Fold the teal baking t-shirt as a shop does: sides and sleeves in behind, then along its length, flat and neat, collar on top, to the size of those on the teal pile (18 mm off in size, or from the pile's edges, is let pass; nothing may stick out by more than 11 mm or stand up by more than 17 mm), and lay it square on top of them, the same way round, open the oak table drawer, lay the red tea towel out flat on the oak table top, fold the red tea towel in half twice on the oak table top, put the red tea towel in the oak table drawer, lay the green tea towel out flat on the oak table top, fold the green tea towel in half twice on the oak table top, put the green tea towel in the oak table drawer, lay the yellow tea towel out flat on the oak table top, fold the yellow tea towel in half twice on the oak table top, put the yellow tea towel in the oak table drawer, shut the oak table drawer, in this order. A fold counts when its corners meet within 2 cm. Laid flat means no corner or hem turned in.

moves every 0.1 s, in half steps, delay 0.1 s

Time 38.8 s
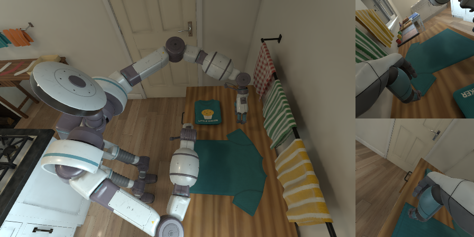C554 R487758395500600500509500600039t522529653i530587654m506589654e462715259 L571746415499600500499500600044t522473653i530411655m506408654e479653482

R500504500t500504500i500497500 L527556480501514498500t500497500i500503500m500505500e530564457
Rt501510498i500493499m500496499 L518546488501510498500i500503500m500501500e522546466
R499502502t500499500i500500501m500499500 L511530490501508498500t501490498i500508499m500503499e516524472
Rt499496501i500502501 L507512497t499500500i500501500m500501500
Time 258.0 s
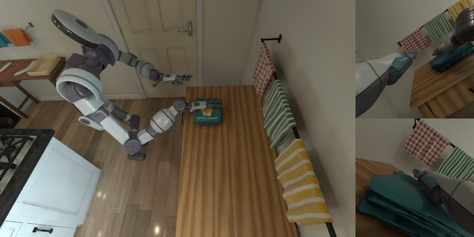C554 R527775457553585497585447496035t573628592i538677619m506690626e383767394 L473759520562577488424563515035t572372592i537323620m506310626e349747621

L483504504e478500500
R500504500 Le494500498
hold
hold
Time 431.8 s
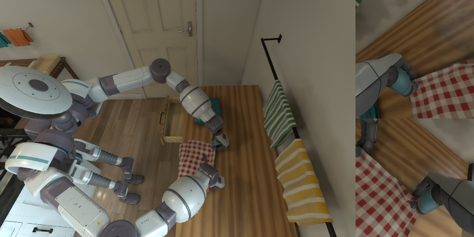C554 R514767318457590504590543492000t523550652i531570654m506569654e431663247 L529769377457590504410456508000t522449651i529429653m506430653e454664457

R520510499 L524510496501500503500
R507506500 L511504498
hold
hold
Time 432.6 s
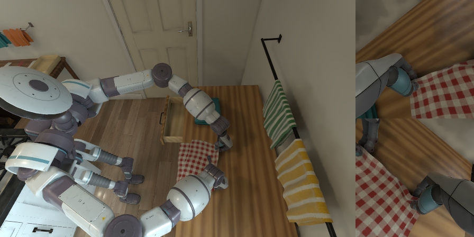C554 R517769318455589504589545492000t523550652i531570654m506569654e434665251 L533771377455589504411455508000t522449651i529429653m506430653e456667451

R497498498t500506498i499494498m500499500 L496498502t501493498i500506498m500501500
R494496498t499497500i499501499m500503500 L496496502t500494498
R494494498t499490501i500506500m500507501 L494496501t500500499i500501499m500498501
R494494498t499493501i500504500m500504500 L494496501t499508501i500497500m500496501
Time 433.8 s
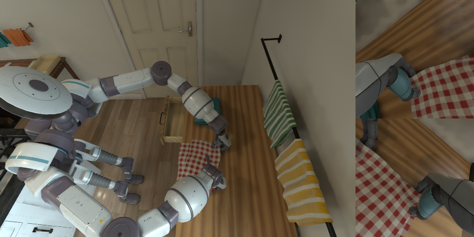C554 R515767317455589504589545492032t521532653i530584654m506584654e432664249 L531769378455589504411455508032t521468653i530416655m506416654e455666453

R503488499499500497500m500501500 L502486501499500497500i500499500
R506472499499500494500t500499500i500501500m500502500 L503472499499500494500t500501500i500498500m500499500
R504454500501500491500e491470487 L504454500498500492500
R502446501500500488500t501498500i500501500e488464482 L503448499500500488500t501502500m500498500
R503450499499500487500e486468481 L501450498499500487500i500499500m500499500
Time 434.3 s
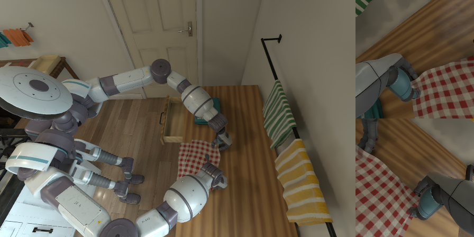C554 R516760317459591504591541492034t521531653i530585654m506586654e431658247 L532762378460591503409459508034t521469653i530415655m506415654e454660457

R498462499499500487500t500498500i500502500m500501500e486476481 L497460501500500486500t500502500i500499500m500498500
R491474499497500482500t500498500m500502500e478478472 L490470505499500480500i500499500m500499500
R480480501498500473500e471476464 L477474506498500473500t500502500i500498500m500498500e479462548
R460484503497500467500t500497500i500503500m500503500 L455480511497500467500m500499500e471464560
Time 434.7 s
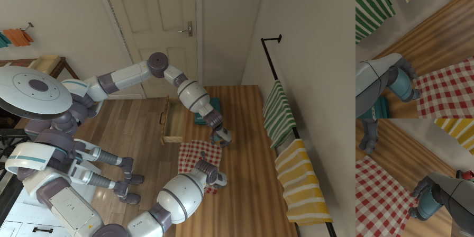C554 R516753317469595502595531491037t521529653i530587654m506587655e428654243 L532755378470595503405470508037t521470653i530414655m506413655e452655462

R446482503496500466500t500498500i500502500m500502500 L438478512497500465500t500502500m500499500
R433488504497500467500t500496500i500504500m500504500 L422486514497500467500i500499500m500499500
R427492506498498466500t500498500i500501500m500501500e456510450 L418488516497500467500t500502500i500498500m500498500
R423496505497498467500t500496500i500504500m500504500e458514454 L415494517498500466500
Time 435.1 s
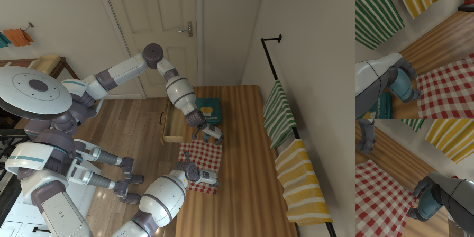C554 R505749318497600500600503491044t521526653i530590654m506591655e417652230 L518750381498600501400498509040t521472653i530412655m506411655e443650480

R423498505497500467500t500498500i500501500m500501500e464524463 L413496518497500467500t500502500
R428498504497500467500t500495500i500504500m500504500 L416500515497500467500m500499500
R433504504496500469500t500499500i500501500m500501500 L425504513497500467500i500499500m500499500e473538542
R434510503497500472500t500496500i500504500m500504500 L426512512498500470500e480542528
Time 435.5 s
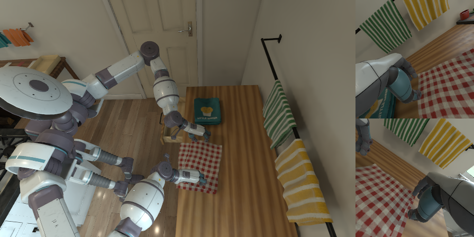C554 R491748319520598498598480492049t521523653i530593654m506593655e411657224 L503748384521598498403521509044t521474653i530410655m506410655e437655489

R434516503497500472500t500499500i500501500m500501500 L429516511498500473500t500501500i500499500m500499500e483544522
R431522503497500475500t500496500i500503500m500504500 L427524510499500476500i500499500e486552517
R430528502497500475500t500499500i500501500m500501500 L428528513500500474500t500502501i500499500m500499500e490554512
R431532503496502473500t500497500i500503500m500503500 L428530513498500473500e491560506
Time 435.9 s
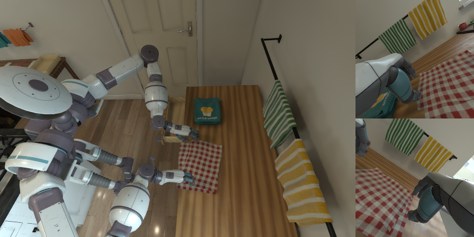C554 R478750320540592497591460492055t521520653i530596654m506596655e407666220 L487750385541591496409541508046t521475653i530409655m506409655e432664495

R434536503496502473500t501499500i500501500m500501500e488580500 L431534511498498473500t500501500i500499500m500499500e487580509
R444538502497500475500t501497500i500503500m500503500e476594497 L440538512500498474500e477596509
R451540499497500475500t500499500i500501500m500501500e469598497 L449540510500500474500e471596508
R462540500497500472500t500497500i500503500m500503500e470594502 L462540507498500473500t500501500i500499500m500499500e471592505
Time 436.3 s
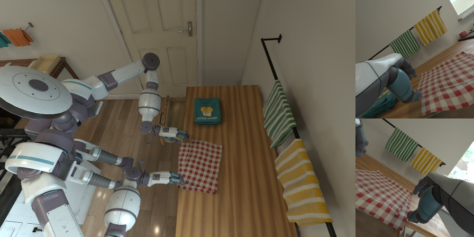C554 R463757321559580495580441493061t522517653i530599654m506599655e402687219 L472757388560580494421560507048t521476653i530408655m506408655e427685498

R476538501497500475500e471586505 L475538505497498475500e472584499
R488540500499500480500e471576505 L488538504499498480500e480564494
R497538498498502484500e471562505 L496538502501500484500e482554495
R501538498499500487500e483548508 L499538502500500488500e478552498
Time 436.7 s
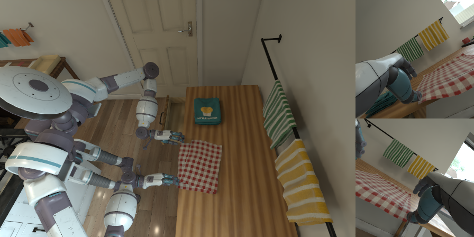C554 R459764321572569494569428494065t521515653i530601654m506601655e395703220 L468763389572569493432573506050t521477653i530407655m506407655e423699498

R503538499498500489500e495534511 L498538503500500488500e483544496
R506538499498500489500e502528516 L500538504500500488500e492534490
R508536498498500489500e504526517 L502536501498500489500e497530486
R511536498499500490500 L500536500499500490500e493532488
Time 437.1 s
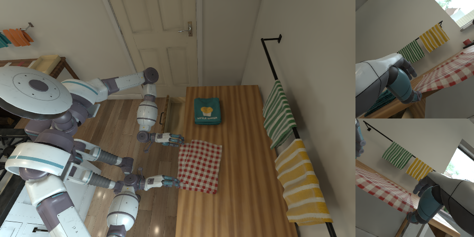C554 R460770321577564493563423495065t521515653i530601654m506601655e395708222 L467769389577563493437578506050t521477653i530407655m506407655e420706497

R513532499501500491500e494530510 L499530502499500490500e488532492
R510522499500500493500e483528504 L499522502e484528499
R506516499e483524501 L499516502499500497500e483522501
R506506499499500497500 L500508500499500497500e490512501
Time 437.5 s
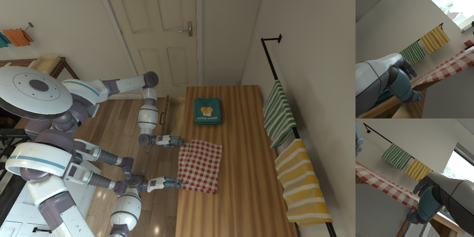C554 R463777320581558493558419495065t521515653i530601654m506601655e393715224 L468776389581558493442582505050t521477653i530407655m506407655e417713495

L500504500
R500502500
hold
hold
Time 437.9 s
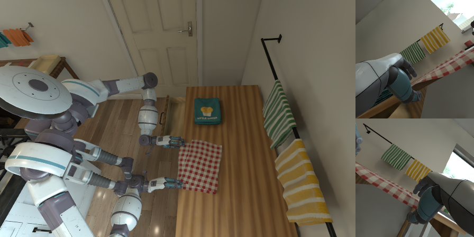C554 R463778320581557493557418495065t521515653i530601654m506601655e392715224 L468777389582557492443582505050t521477653i530407655m506407655e417714495

hold
R510500499 L504500498501500503500t501499500i500501500m500501500
R521500497m500499500 L508498498502500508500t501494499i500504499m500502499
R524500496 L511498498501500510500t500498500i500502500m500502500
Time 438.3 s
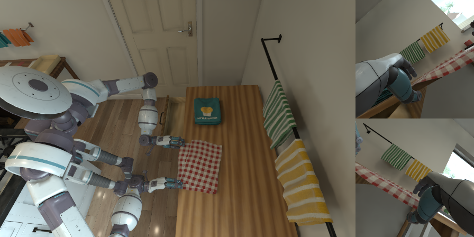C554 R465778320582557493557418495065t521515653i530601654m506601655e393715224 L468777389580559493441581506047t521475653i530408655m506408655e417713496

R521502497i500499500 L509498497501500510500t500496500i500504500m500505500
R517500499t500501500 L508500495501500510500t500497500i500504500
R514498500 L507500497501500510500i500505500m500505500
R510500499 L506500499501500510500t500497500i500505500m500505500
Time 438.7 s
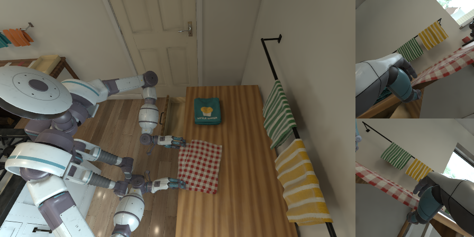C554 R469778319581558493557418495064t521515653i530600654m506601655e393715225 L470777388576564493436577506039t522472653i530412654m506412655e418712496

R506500499t500502500i500498500m500498500 L506500499501500510500t500497500i500504500m500505500
Rt500503500m500499500 L503500499502500508500t500497500i500504500m500504500
Rt500508500i500495500m500497500 L503500499500500507500t500497500i500503500m500503500
R500498500t500502500i500498500m500497500 L503502499500500507500t500497500m500502500e506488502
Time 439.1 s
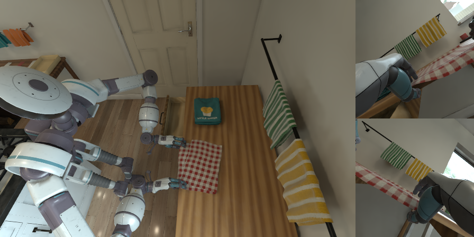C554 R470778319581558493557418495061t521518653i530598654m506599655e394714225 L471777388572569494431572507031t522468653i530418655m506418655e418710497

R497496501t500502500i500498500m500498500 L502502501500500507500t500497500i500502500m500502500
Rt500507499i500495499m500496499 L502502501500500507500t499500500i500501500m500501500
R496498500t500502500i500497500m500497500 L502502501501500506500t500496499i500504499m500502499
R496498500t500499500i500500501m500499500 L500502500500500500500t499500500i500501500m500502500
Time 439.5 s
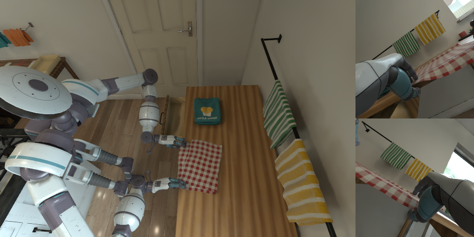C554 R469777319581558493557418495050t522524653i530593654m506595654e393714225 L471778388568573494427569507026t522466653i530420655m506419655e418708497

R496498500t500503500i500498500m500498500 L497502501500500496500t500497500i500503500m500504500
R494498501t500500501i500499500 L496502500500500493500t500497500i500503500
R494498501499500497500t500504500i500495500m500495500e506498502 L496502500500500493500i500504500m500504500
R494498501t500504500i500496500m500495500 L494502501500500493500t500497501
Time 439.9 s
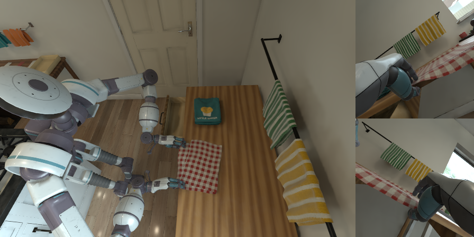C554 R468777319582557493557418495047t522524653i530592654m506592654e393714224 L471778388571570494430572507020t522462653i530422655m506422655e418709497

R497498501t500505500i500495500m500495500 L494502501498500492500t500497501i500504500m500504500
R494498501t500504500i500495500m500495500 L493502500498500492500t500497500
R494498501t500504500i500496500m500495500 L493502500500500493500t500496499i500505499m500504499
R494496501t500504500i500496500m500495500 L493502500500500493500t500490497i500509497m500506498
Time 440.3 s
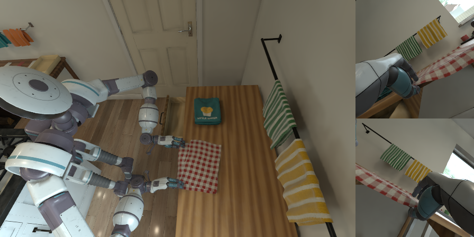C554 R467776320582557493556418495035t522530653i530585654m506586654e393714224 L469777388575566494435575506014t522459653i530424655m506425655e417711496

R496496500t500504500i500495500m500495500 L494502501498500492500t501484495i500513496m501508497e503506495
R494496498t500504500m500495500 L496502500498500492500t501485495i499513496
R496496500t500504500i500495500m500495500 L496502500500500493500t501489496m500506497
R494496501t500504500i500495500m500495500 L494504501500500493500
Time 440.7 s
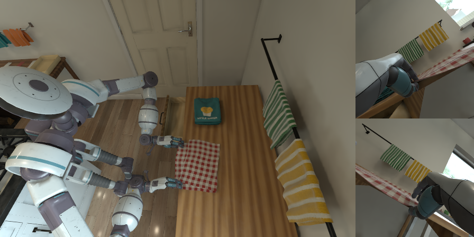C554 R466775320582557493556418495026t522534653i530581655m506580654e393714224 L469777388579561493439579506001t522450651i530430654m506428654e418712496

R494496501t499505500i500495500m500495500 L494506501498500492500t501491497m500506498
R494496501t499505500i500495500m500495500 L496504500498500492500
R496498500t500505500i500495500m500495500 L496502500500500493500
R496500500t500505500i500495500m500496500 L497502501500500496500t501490497i500510497
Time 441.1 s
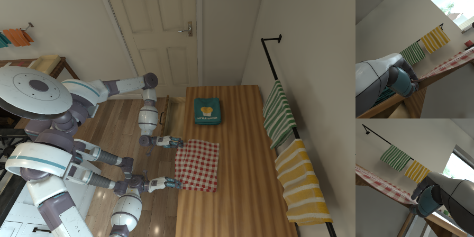C554 R465775320582557492556418495013t521540653i530574655m506573654e392714223 L468777388583556493445583505000t522450651i529430654m506429654e417715495

R496500500t500505500i500495500m500496500 Lm500506498
Rt500505500i500495500m500495500 Li500510496
R497500501499500497500t500505500i500495500m500495500 L497502501t501489496i500511496
R499500502t500505500i500494500m500495500 Lm501507498
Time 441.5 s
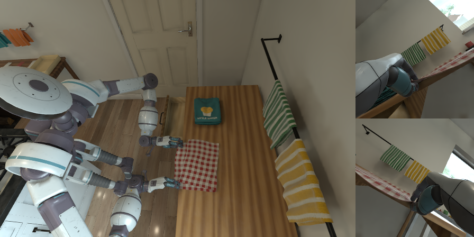C554 R464774320583556492556417495002t522546654i530568655m506568655e392715223 L468776388583555493445584505000t522450651i529430654m505429654e417715495

R499500502500500500500t500506500i500494500m500494500 L500502500
Rt500507499i500493499m500494499
Rt500505499i500495499m500497499 Lt501489496
Rt501514495i499489496m500494497
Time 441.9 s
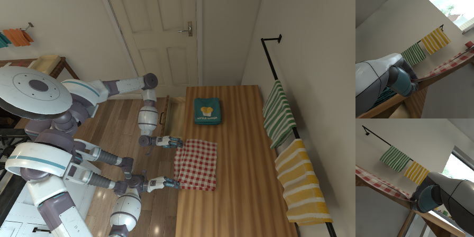C554 R463774320583556492555417495000t521546655i530566656m506566656e392715223 L467776388583555493445583505000t522449651i530431654m506433653e417715495

Rt502521493i499485495m501492497 Li500512496
Rt502526491i499484494m501491496
hold
Lt501488496
hold
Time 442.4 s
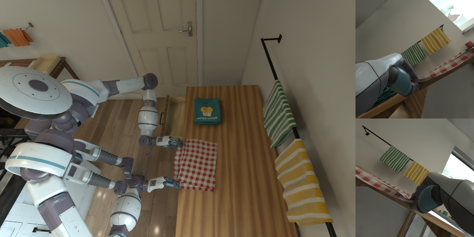C554 R463774320583556492555417496000t522547654i531564655m506564655e392715223 L467776388583555493445583505000t523450651i530431654m506433653e417715495

R503502499 L503500499
R507488500501500503500 L506486499501500503500
R514470500501500506500e505474492 L510468499500500504500e505476510
R524450499502500508500e509460487 L516446498500500507500m500503499e507460514
R529438500503500509500e508454484 L524434496501500510500t500488496e510454518
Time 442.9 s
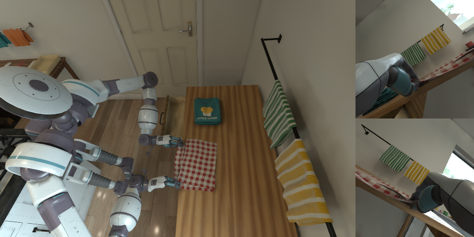C554 R466768320581559493558419495000t522547654i531564655m506563655e393710222 L470770388581558493443582505000t522449651i531431654m506435652e418710497

R537434498502500508500e509454482 L532432494501500510500e510452518
R543436497501500510500e508454484 L541434495501500510500t501488496i499512496e509454515
R550438496501500510500e509452487 L545436496499500509500m500502499e512454515
R551440495501500510500e510454488 L550436496499500509500t501487495i499513495e512452510
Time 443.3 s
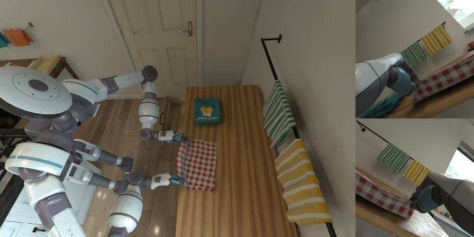C554 R475754319576564493564423494000t522547654i531564655m506563655e395700219 L478756387577564493437577505000t522449651i531431655m506436652e420700500

R553440496502500508500e511454490 L554438497502500508500m500503499e511452509
R554440494500498507500e512454493 L555438495502500508500e512452508
R554442494500498507500e512454493 L555440495499500509500e511454505
R554442494502500508500e512456496 L555440495499500509500e512454503
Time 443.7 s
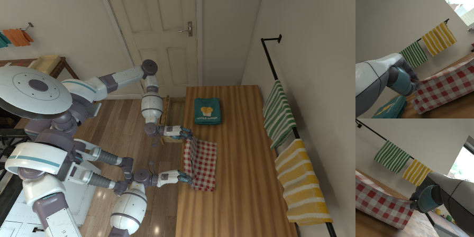C554 R485743318573568494568427494000t521547654i531564655m506563655e397693217 L488745386573568494432573506000t522449651i531432655m506436652e422693501

R553438496500500507500e513458499 L553438496501500506500e511456502
R551440495500500504500e513460499 L550440496502502504500e510458499
R551442495501500503500e513464501 L550440496501502503500e510462499
R551442495e512466503 L551438495499500502500e511464498
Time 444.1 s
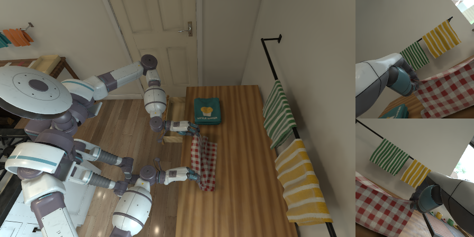C554 R497731317570571494571430494000t521547654i531564655m506563655e400683217 L500732385570571494429570507000t522449651i531432655m506436652e425683501

R553442496501500503500e512466503 L551440495499500502500e510464495
R553442496e514464504 L551440495501500503500e512464493
R553442496e513466506 L550442496501500503500e512466496
R551442495502500501500e513466506 L550440496499500502500e512466493
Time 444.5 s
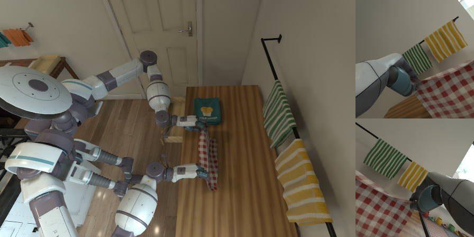C554 R509717316568573494572431493000t521547654i531564655m506563655e403674218 L512718384569573494428569507000t522449651i531432655m506436652e428674499

R551442495501500503500 L550440496499500502500e512468489
R551442495 L550440496e511468490
R550440496 L550440496501500503500e512466489
R550442496501500503500 L548440495e512464489
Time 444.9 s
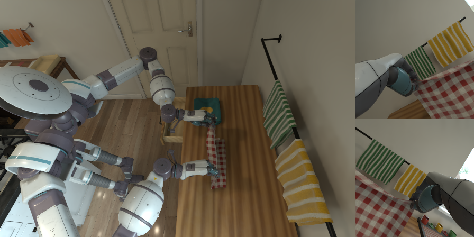C554 R519706315567574494573432493000t521547654i531564655m506563655e406668220 L522707383568573494427568507000t522449651i531432655m506436652e430668498

R551440495 L548438495e513468484
R548438495 L548438495e511470486
R545438496 L545438496e510470488
R545440496 L545440496e510472488
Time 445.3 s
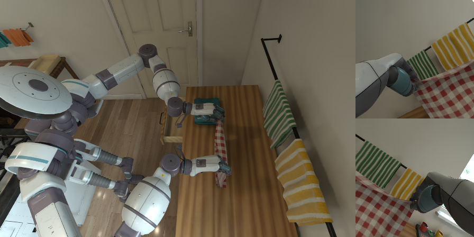C554 R530692314566575494574433493000t521547654i531564655m506563655e409661222 L533694382567574494426567507000t522449651i531432655m506436652e433661495

R547438494 L545436496e512468481
R545436496 L545434496500500500500
R545436496 L543434497
R544442495 L543440497
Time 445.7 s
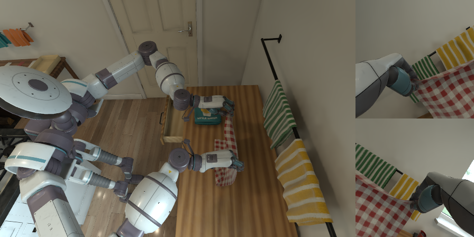C554 R540679313566575494574434493000t521547654i531564655m506563655e412655226 L543680382567574494426567507000t522449651i531432655m506436652e435654491

R545436496e516468520 L544436498e511466479
R545436496e516466520 L543436497e510462478
R545436496e513466520 L543434497e511470479
R543436497 L543434497e512472477
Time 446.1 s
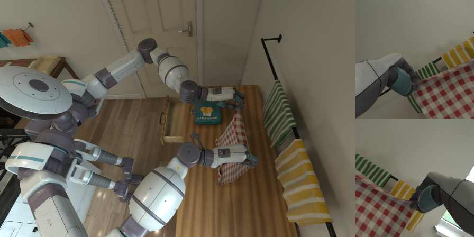C554 R550666312566575494575434493000t521547654i531564655m506563655e416648230 L553667381567574494426567507000t522449651i531432655m506436652e438647486

R545436496 L544436495e513472475
R545440496499500497500e510482514 L543440497499500497500e512474474
R541442495e515480521 L540442497e508474477
R534458496499500497500e513482520 L533454497e510484478
